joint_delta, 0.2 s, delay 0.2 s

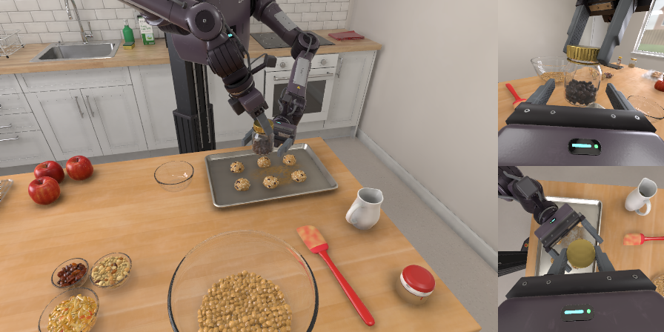R joints 1 117 -12 119 -39 27 76, 444 -333 228, 27 38 -89, 82 -57 0, 51. L joints 62 -3 -108 65 20 18 -110, 445 -336 162, 5 -100 0, -100 -5 0, 100. Torso joints 855. Camera 770 -935 597, -42 69 -59, 85 53 0

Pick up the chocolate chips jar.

R499498505505499497505490 L500500500501499499500460
